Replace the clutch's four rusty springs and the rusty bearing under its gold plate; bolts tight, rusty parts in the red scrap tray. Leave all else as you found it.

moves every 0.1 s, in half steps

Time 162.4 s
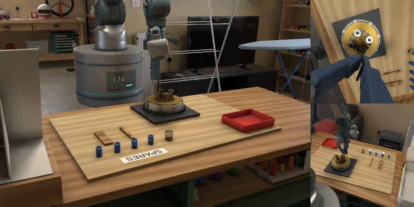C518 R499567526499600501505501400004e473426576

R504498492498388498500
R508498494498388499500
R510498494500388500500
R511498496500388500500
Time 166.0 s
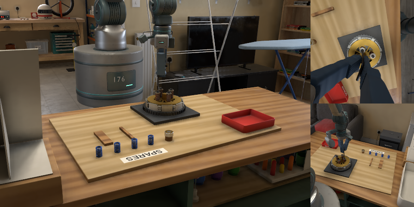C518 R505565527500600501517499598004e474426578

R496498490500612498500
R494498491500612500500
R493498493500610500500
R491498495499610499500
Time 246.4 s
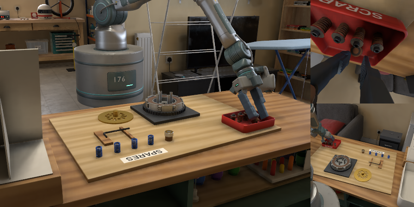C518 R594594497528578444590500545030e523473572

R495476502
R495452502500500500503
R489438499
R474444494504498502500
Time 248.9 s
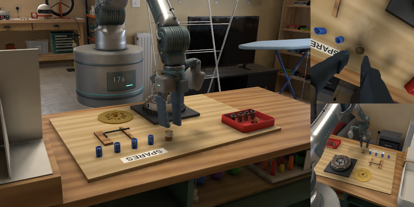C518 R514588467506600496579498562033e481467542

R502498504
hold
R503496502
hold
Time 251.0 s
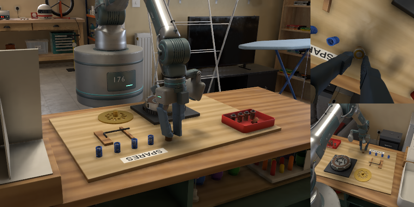C518 R515597467506600496579498562024e482473540

R500488503
R500478503
R500468503
R499462504
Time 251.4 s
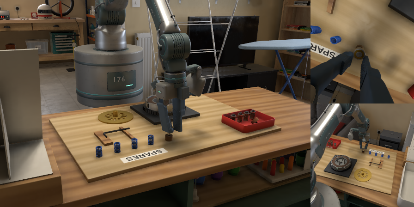C518 R515592467506600496579498562024e482471540

R499442504
R498424509
R497428539
R497444572
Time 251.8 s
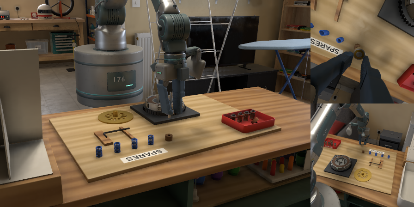C518 R515579472506600495579498561024e481460546

R498466596
R498484606
R496496609
R495498610
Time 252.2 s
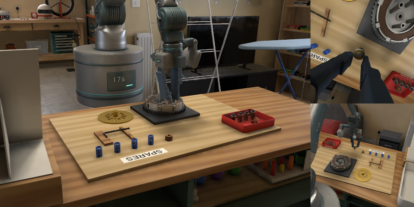C518 R514576495506600495579498561024e480445557

R495498610
R497498610
R497498610
R497498604
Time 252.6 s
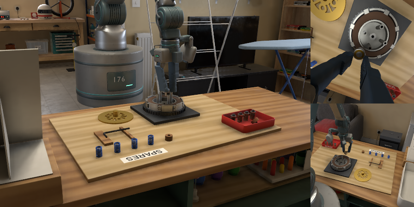C518 R514576518506600495579499561024e481435568

R496498583
R495498558
R498498529
R500498510
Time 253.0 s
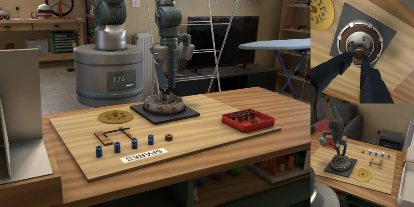C518 R514576529506600496579498561024e481431574

hold
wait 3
R497496500
hold
hold
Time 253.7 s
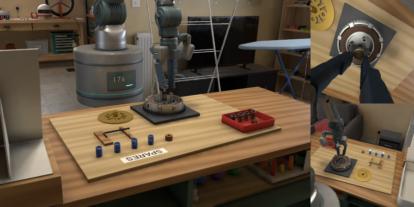C518 R513576529506600496579498561024e481431574

hold
R498512499
R498526496
R499536494
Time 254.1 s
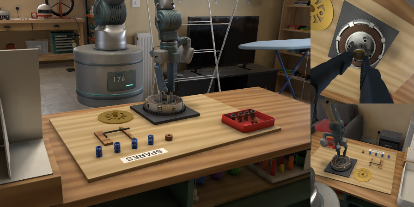C518 R513580528505600496579498561024e482433572

R500536497
R499534502
R498526506
R498520506
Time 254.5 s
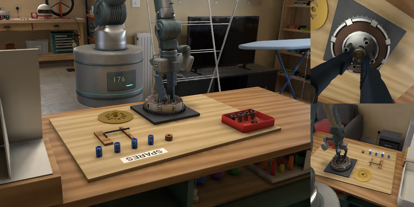C518 R513587528505600496579498561024e485438568

R498516506
hold
hold
R500502503
R499500504
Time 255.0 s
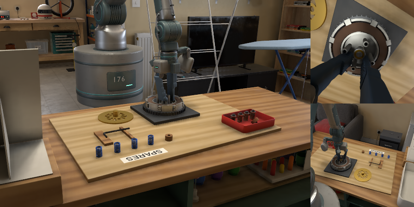C518 R513588528505600496579499561024e486439567

hold
hold
R497496500
R496496499
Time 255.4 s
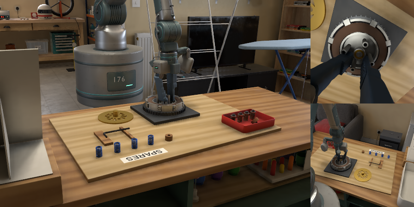C518 R513589528506600496579498561024e486439567

hold
R497496498
R498496499
hold
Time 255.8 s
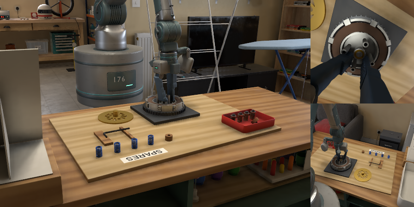C518 R513589528506600496579498561024e486439567

R500496500
R500498500
hold
R497500500
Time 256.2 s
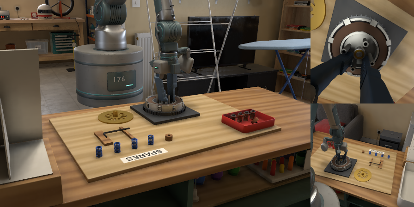C518 R514589528505600496579498561024e486439567

hold
R496500502
hold
hold
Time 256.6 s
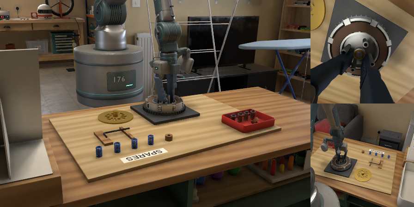C518 R514589528506600496579498561024e486439567

R497508500
R497516500
R497512500
hold
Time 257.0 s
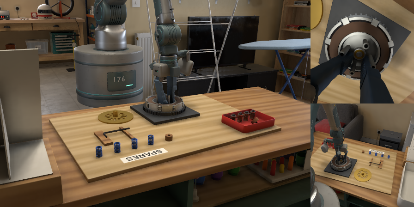C518 R514592528506600496579498561024e487441565

hold
R499498502500500500510
R499498502500500500505
hold
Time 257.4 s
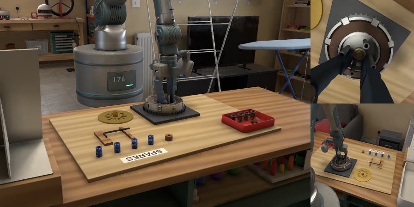C518 R514592528506600496579498561027e487441565

hold
R497498500
hold
R498496499
R498494499
hold
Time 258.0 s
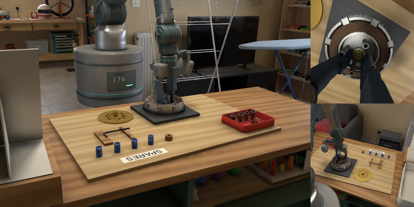C518 R514591528506600496579498561028e487441566

hold
hold
R500476500
R500454500
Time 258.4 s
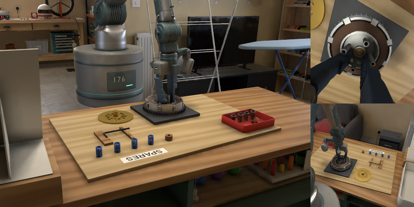C518 R514588528506600496579498561029e486439567

R498438503
R493434502500502503500
R477442497509512507500
R458458492520524513500
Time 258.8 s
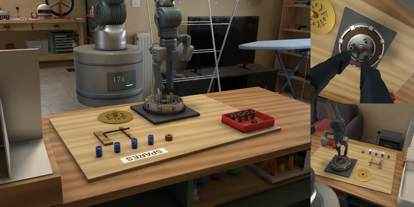C518 R510575528502600500583498556029e481432573

R427474484535542520500
R405488481550558525500
R397500482559564522500
R399510483563564515500
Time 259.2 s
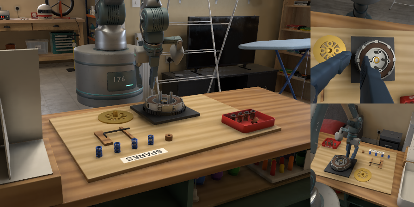C518 R491574524495592538599498516029e474439560

R405524485564564507500
R413538486562564501500
R422546484560562494500
R429544485557558486500
